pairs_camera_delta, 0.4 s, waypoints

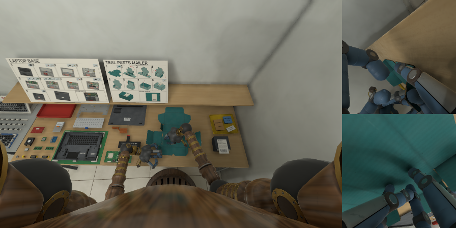R -13 216 1122, -41 41 82, -91 -21 -35, 0, tips 0 27 161, 31 10 189, -1 35 190, -32 4 190. L -86 344 1044, 81 35 47, -58 51 63, 15, tips 0 0 179, 34 0 132, 0 -35 132, -34 0 132. Base. Head 0 60. Camera 1109, 0 -50 -87

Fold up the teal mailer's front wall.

R: position x=+0 y=+6 z=+9 rotation rx=+0.4 ry=+0.4 rz=+0.0 thumb thumb_x=+0 thumb_y=+1 thumb_z=-1 index index_x=+2 index_y=-5 index_z=+1 middle middle_x=+0 middle_y=-3 middle_z=-1 ring ring_x=+1 ring_y=-1 ring_z=+0 | L: position x=+0 y=-15 z=+5 rotation rx=-0.3 ry=-0.2 rz=-0.2 grip=+1 thumb thumb_x=+0 thumb_y=-1 thumb_z=-1 index index_x=+0 index_y=+0 index_z=+0 middle middle_x=+0 middle_y=+0 middle_z=+0 ring ring_x=+0 ring_y=+0 ring_z=+1 | base forward=+0 left=+0 turn_left=+0.0 | head pan=-0.1 tilt=+0.0
